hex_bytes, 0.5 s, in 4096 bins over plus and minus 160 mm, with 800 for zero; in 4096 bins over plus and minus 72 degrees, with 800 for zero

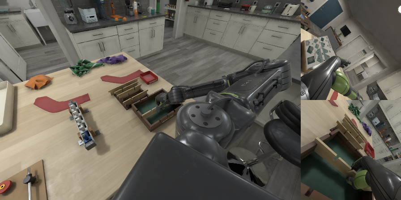R 73 549 458, 13 99 10, -60 0 80, 2, tips 15 39 124, 24 56 126, 6 56 125, -10 43 56, -22 41 51. L -483 55 63, -25 -8 96, 97 -2 25, 96, tips 15 12 123, 21 -106 124, 4 -106 125, -13 -107 122, -28 -104 102. Base. Head -57 46. Camera 585, 0 72 69, 100 0 0

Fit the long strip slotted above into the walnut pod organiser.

8257ED89A800800800FFF8008008008008008008008008008008008008008008008077FB7E2800800800000800800800800800800800800800800800800800800800800800800800800
